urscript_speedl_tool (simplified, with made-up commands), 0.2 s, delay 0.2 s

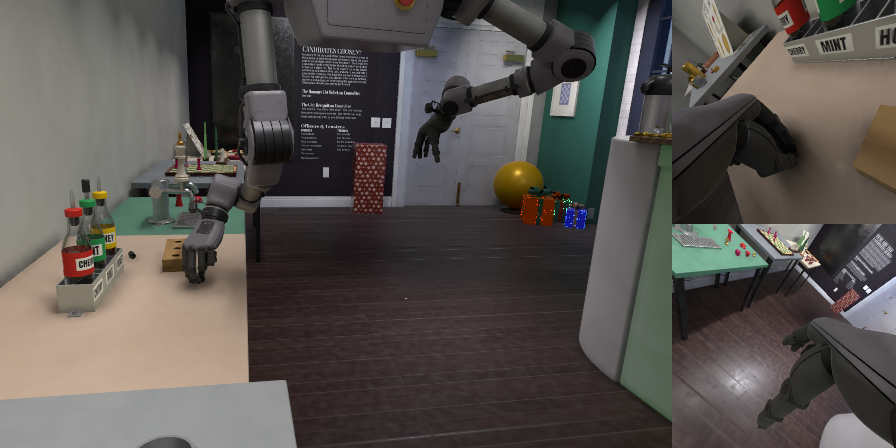R 289 148 1524, 0 100 0, -35 0 94, 96, tips 15 -12 123, 26 105 124, 5 106 125, -16 106 122, -40 102 103. L -321 413 1113, -1 100 -3, 27 3 96, 13, tips 15 -30 125, 21 -59 126, 5 -58 126, -11 -40 66, -27 -37 59. Base. Camera 1188, 1 24 97, 100 -3 0

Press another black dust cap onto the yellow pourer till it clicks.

right: speedl(in_tool([0.000, 0.000, 0.000, 0.00, 0.00, 0.00]), a=5)
right: rq_move(0)
right: set_thumb([0.000, 0.000, 0.000])
right: set_index([0.000, 0.000, 0.000])
right: set_middle([0.000, 0.000, 0.000])
right: set_ring([0.000, 0.000, 0.000])
right: set_little([0.000, 0.000, 0.000])
left: speedl(in_tool([-0.001, -0.001, 0.002, 0.00, 0.00, 0.00]), a=5)
left: rq_move(255)
left: set_thumb([0.014, -0.107, -0.046])
left: set_index([-0.006, 0.044, -0.024])
left: set_middle([0.000, 0.049, -0.027])
left: set_ring([0.001, -0.001, -0.012])
left: set_little([0.000, 0.000, -0.015])
set_base([0.000, 0.000, 0.00])
